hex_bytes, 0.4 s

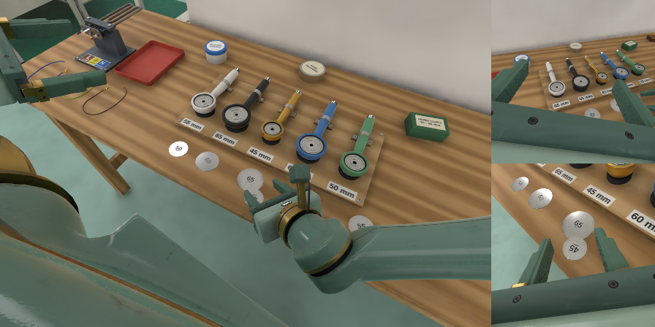R 36 450 237, -34 58 74, 91 1 41, 55. L -246 212 342, 74 25 62, 60 18 -78, 110. Camera 520, 0 83 56, 100 0 0

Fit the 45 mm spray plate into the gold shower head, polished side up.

76C7A78CB7847D8858804800800800800800800000
